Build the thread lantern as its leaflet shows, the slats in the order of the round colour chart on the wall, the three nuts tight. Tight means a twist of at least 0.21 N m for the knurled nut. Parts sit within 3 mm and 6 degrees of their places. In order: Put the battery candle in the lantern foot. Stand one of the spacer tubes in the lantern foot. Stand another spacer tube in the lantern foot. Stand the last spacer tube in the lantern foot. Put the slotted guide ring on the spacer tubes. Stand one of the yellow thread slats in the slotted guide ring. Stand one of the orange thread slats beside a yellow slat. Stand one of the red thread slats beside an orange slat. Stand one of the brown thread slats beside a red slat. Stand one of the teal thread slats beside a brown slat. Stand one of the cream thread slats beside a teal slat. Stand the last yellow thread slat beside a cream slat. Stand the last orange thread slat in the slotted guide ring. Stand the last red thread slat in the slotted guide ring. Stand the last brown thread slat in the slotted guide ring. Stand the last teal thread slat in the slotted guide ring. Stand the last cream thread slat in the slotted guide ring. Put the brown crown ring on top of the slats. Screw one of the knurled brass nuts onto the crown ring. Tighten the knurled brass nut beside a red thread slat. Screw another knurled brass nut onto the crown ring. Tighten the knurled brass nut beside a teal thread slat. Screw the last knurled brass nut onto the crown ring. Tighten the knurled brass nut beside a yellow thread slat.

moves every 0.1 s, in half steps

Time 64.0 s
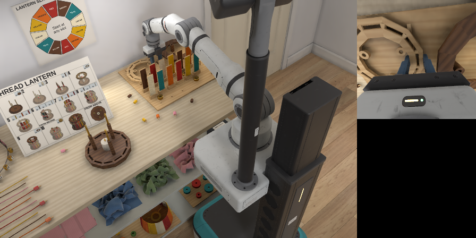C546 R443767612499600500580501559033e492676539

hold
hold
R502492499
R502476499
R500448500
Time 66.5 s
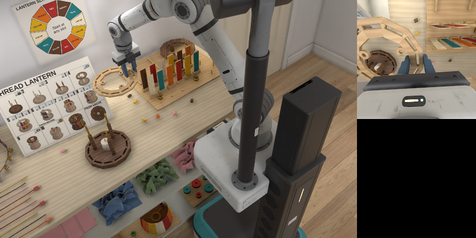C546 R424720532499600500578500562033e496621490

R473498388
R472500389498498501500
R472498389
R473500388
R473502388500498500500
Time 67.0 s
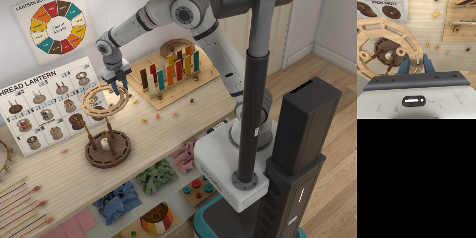C546 R417720504499600500578501563033e495617477

R473510390
R474518397
R480524418
R489530452
R496524479
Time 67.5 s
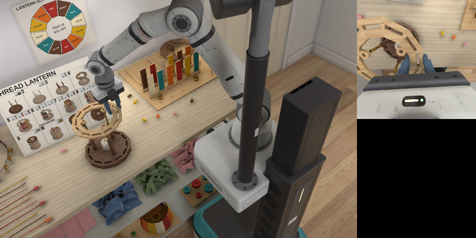C546 R413725484500600500577500564033e491618469

R500514496498500501500
hold
hold
hold
R499506503
R499514503
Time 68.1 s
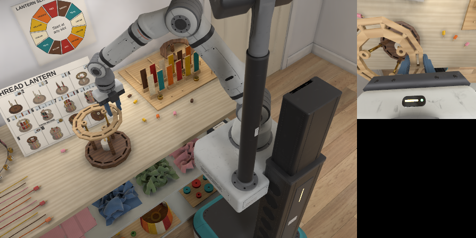C546 R413727484499600500577501564033e490619469

R499520503
R500524500
R500536500
R502552499
R500562500
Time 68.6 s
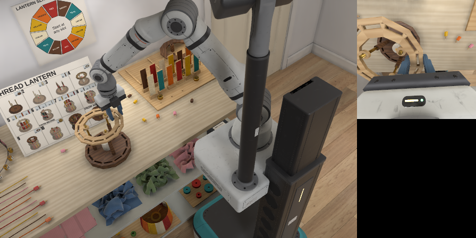C546 R412735484500600500577500564033e486622470

R502558499
R502544499
R500528500
R500514500
hold
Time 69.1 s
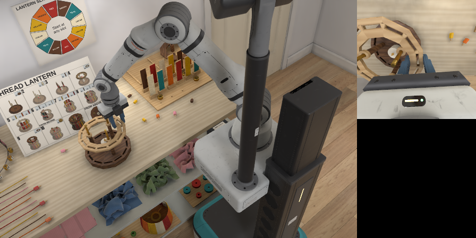C546 R412744484499600500577501564033e482625471

hold
R502504499499500498515
R502504499499500498513
hold
hold
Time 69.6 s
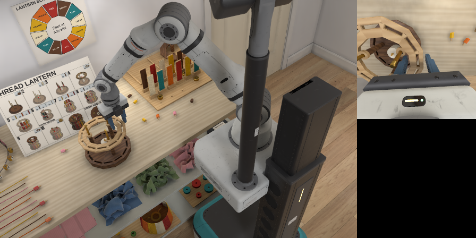C546 R412745484499600499577501564046e481625471

R500496500
R501484502
R502466504500498500500
R509440518500492500500
R517422534500486500500
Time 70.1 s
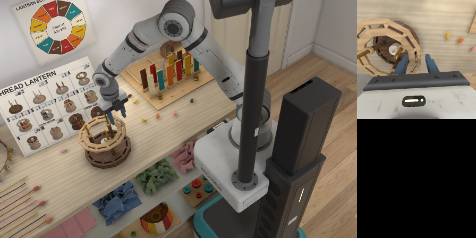C546 R414737486499600499575501566046e485623471

R529420557500472500500
R539430575500460500500
R546448589500452500500
R549462594502450499500
R550472596502450499500
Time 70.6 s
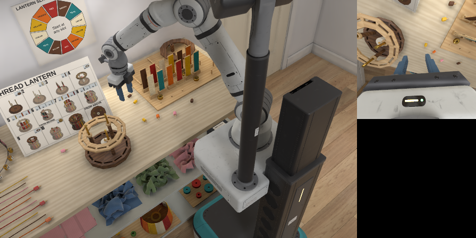C546 R424723506499600500546501589046e497616476

R551478598501450497500
R552486601499452498500
R552492601500454500500
R551494599502456499500
R551496599502458499500
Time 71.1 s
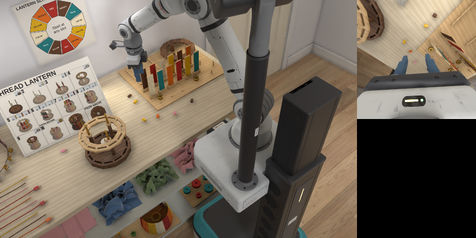C546 R437719531499600499508501600046e503615485

R551498602502458499500
R552500601500458500500
R552500601502458499500
R551500599502458499500
R551502602502458499500
